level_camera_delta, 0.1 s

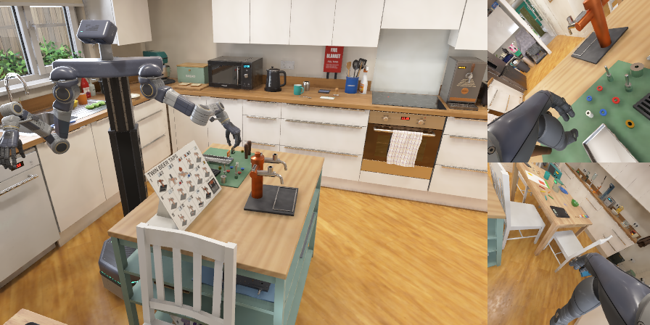R -1032 621 1380, 0 100 0, 20 0 -98, 96, tips 15 -12 123, 21 106 124, 4 106 125, -13 107 122, -28 104 102. L -70 741 1871, 0 100 -1, -87 0 49, 22, tips 15 -28 124, 23 -65 126, 6 -65 125, -10 -40 66, -21 -39 59. Base. Camera 877, 0 42 91, 100 0 0

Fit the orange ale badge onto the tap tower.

R500500500500500500500 L485518545501490500501t500500500i500500500m500500500r500500500l500501500 B500500500
